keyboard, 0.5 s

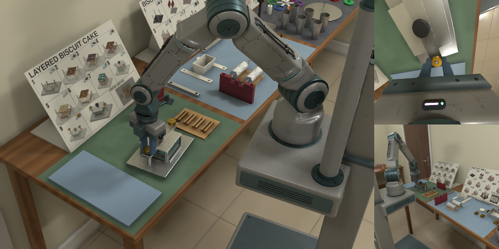R -110 1093 1188, 0 100 -1, 75 0 -67, 26. Base. Camera 1982, 1 64 77, 100 -1 0

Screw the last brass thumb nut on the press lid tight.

> e18 x16
